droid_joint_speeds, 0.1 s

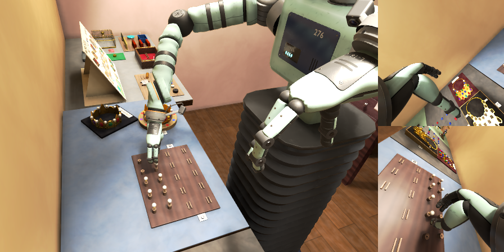R joints 68 41 -92 87 81 -30 14, 476 -57 65, -1 0 -100, 50 86 -1, 26, tips 12 20 104, 20 59 105, 5 59 106. L joints 85 104 -60 115 119 -85 60, 420 374 461, 0 0 -100, -100 0 0, 81, tips 13 10 103, 18 -89 104, 3 -90 105. Torso joints 387. Base. Camera 615 534 651, -31 -73 -61, -94 34 6

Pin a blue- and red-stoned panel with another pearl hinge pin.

[-0.08, -0.17, -0.02, -0.26, 0.05, 0.09, -0.17, 0.67, 0.000, 0.000, 0.000, 0.000, 0.000, 0.000, 0.000, 0.000, 0.000, 0.00, 0.00, 0.00, -0.01, 0.00, 0.01, -0.01, 0.00, 0.000, 0.000, 0.000, 0.000, 0.000, 0.000, 0.000, 0.000, 0.000, 0.000, 0.000, 0.000, 0.00]
